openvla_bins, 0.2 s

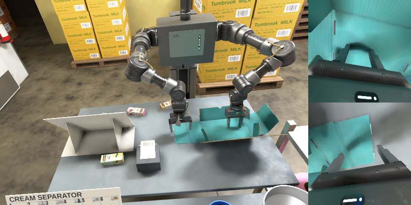R 159 158 1166, 13 76 63, -99 13 5, 100. L 477 139 1168, 10 87 49, -100 9 4, 58. Base. Camera 1685, -9 -77 -63

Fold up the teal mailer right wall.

131 136 134 128 128 128 231 128 128 128 128 128 128 138 128 128 128
